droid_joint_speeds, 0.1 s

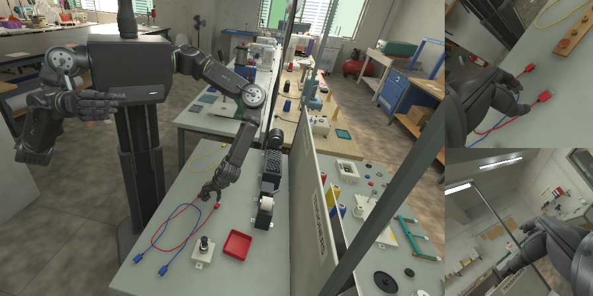R joints 18 27 -8 137 49 -40 76, 465 -79 594, 21 98 2, 92 -20 33, 81, tips 13 -10 103, 18 89 104, 3 90 105, -11 90 102, -24 88 86. L joints 71 42 -126 86 -69 50 67, 365 229 76, 11 12 -99, 80 58 16, 32, tips 13 -17 105, 18 -61 105, 3 -62 106, -10 -62 102, -23 -64 92. Torso joints 901. Base. Camera 1001 -85 798, -74 39 -54, 42 90 8

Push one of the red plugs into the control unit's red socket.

[0.00, 0.00, 0.00, 0.00, 0.00, 0.00, 0.00, 0.00, 0.000, 0.000, 0.000, 0.000, 0.000, 0.000, 0.000, 0.000, 0.000, 0.000, 0.000, 0.000, 0.000, 0.000, 0.000, 0.12, -0.06, -0.22, 0.03, 0.06, -0.13, 0.01, 0.60, 0.000, 0.000, 0.000, 0.000, 0.000, 0.000, 0.000, 0.000, 0.000, 0.000, 0.000, 0.000, 0.000, 0.000, 0.000, 0.001, 0.000, 0.000, 0.00]
